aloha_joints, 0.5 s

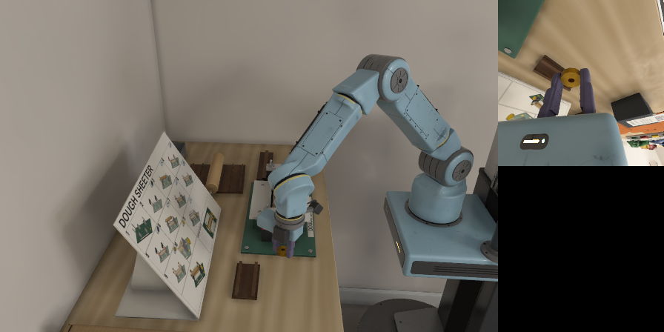R joints -29 39 12 91 -26 60 -29, 505 334 92, 0 -1 -100, -85 52 0, 27. Torso joints 517. Base. Camera 521 1126 783, 8 -86 -50, -100 -9 -1
[-0.508, 0.683, 0.212, 1.591, -0.460, 1.043, -0.514, 0.37, 0.517, 0.000, 0.000, 0.000]

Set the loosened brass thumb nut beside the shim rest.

[-0.600, 0.795, 0.075, 1.607, -0.326, 0.875, -0.137, 0.24, 0.517, 0.000, 0.000, 0.000]
